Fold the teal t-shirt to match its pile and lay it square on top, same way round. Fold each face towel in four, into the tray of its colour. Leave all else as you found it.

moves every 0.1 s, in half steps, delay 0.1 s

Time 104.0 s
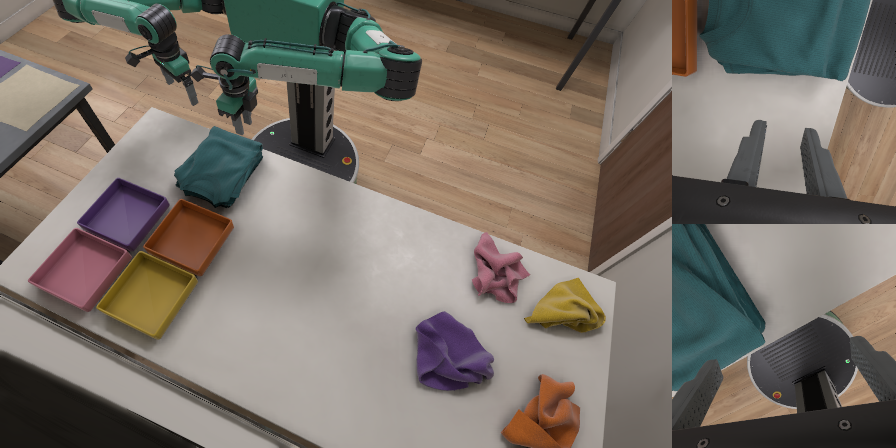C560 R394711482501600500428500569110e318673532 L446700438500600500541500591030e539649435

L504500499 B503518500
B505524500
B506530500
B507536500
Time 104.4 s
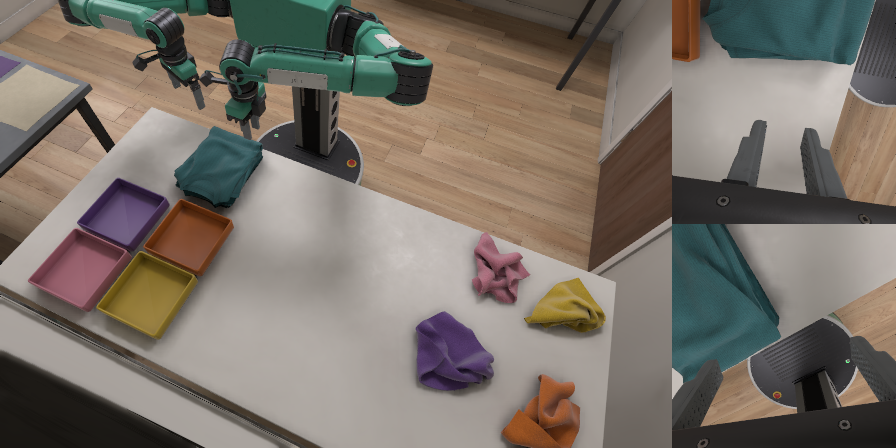C560 R402711476500600500428500569110e326673526 L453701433500600500541500591030e547649429

B507541500
B508545499
B509550499
B511556500
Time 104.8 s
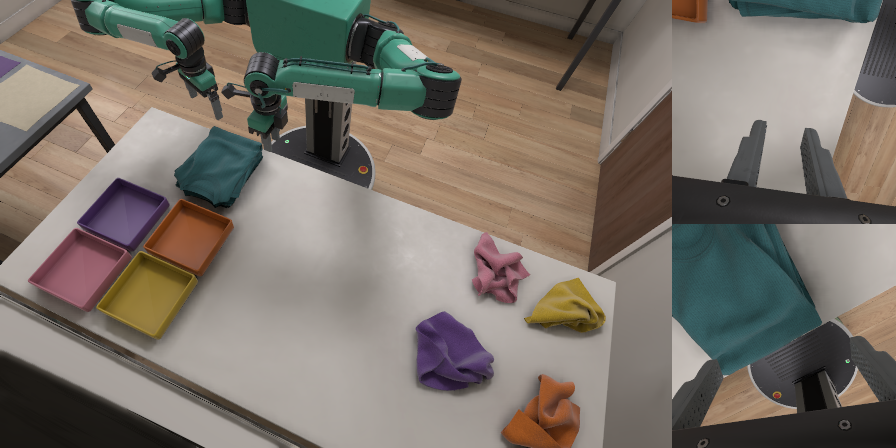C560 R420711464500600500428500569110e342673516 L471700421500600500541500591030e562649419

B511560500
B512563500
B512565500
B513569500
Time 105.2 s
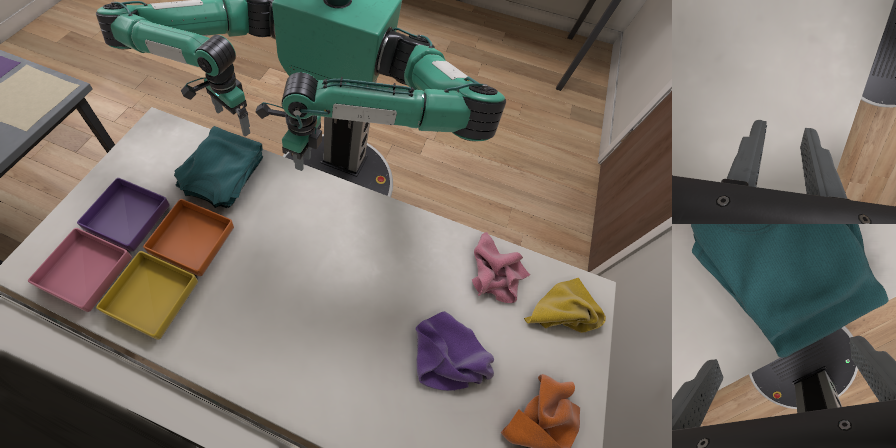C560 R440711450500600500428500569110e364673501 L491701407500600500541500591030e584649404

B513571499
B514572499
B514574500
B514575500
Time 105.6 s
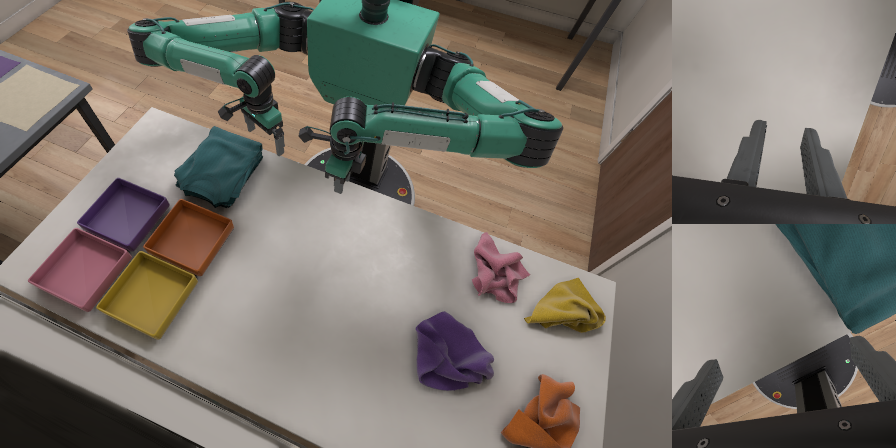C560 R468711431500600500428500569110e389673484 L519701387500600500541500591030e609649386

B514575500
B514575500
B513574500
B513572499
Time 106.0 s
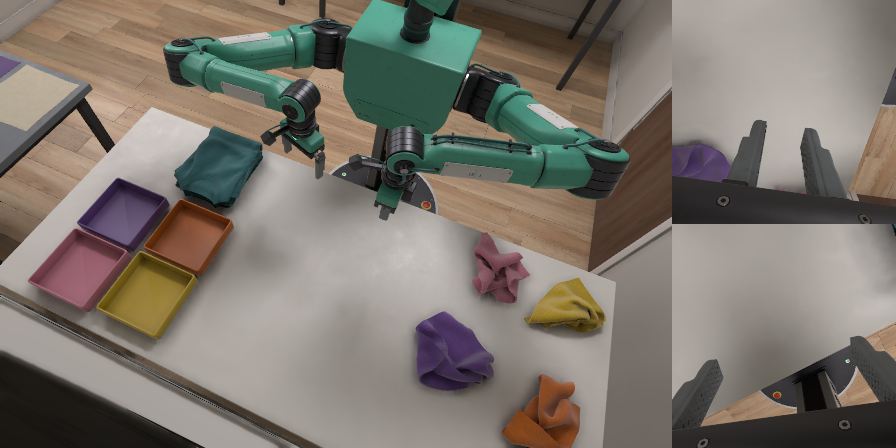C560 R491711415500600500428500569110e416673466 L543701371500600500541500591030e636649368

B513570499
B513567500
B512565500
B512562500
